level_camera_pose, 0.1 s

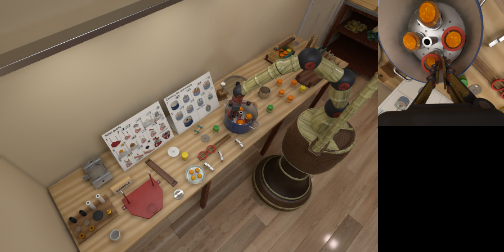R 315 1325 1028, 1 99 12, -10 12 -99, 6. Base. Camera 1435, 0 82 57, 100 0 0
R579831507501599512490512401006 B500500500

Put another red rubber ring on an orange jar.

R579832507501599512490512401000
